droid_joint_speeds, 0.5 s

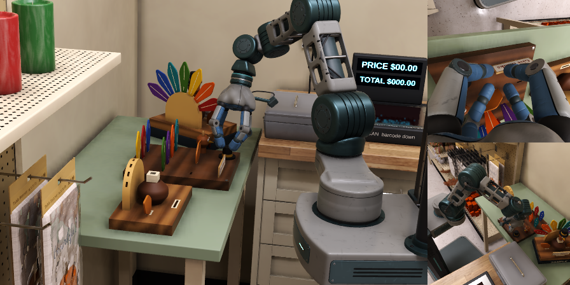R joints 93 -25 28 100 -43 62 -62, 294 -410 86, 21 37 -91, 82 44 36, 29, tips 0 -24 157, 24 0 158, 0 24 158, -24 0 157. Torso joints 582. Camera 461 1396 721, -7 -94 -33, -100 6 4

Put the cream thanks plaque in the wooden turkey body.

[0.02, -0.10, 0.03, 0.12, 0.16, -0.15, -0.12, 0.91, 0.000, 0.017, 0.000, -0.020, 0.000, 0.001, 0.000, -0.017, 0.000, 0.015, 0.000, 0.000, 0.000]
